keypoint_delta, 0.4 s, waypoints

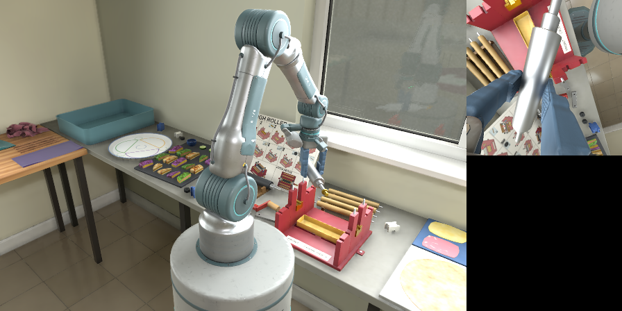R 255 610 1134, 0 100 0, -99 0 -13, 39. Base. Camera 838, 0 43 90, 100 0 0

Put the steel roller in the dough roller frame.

R538507446484500514522501480 B500500500
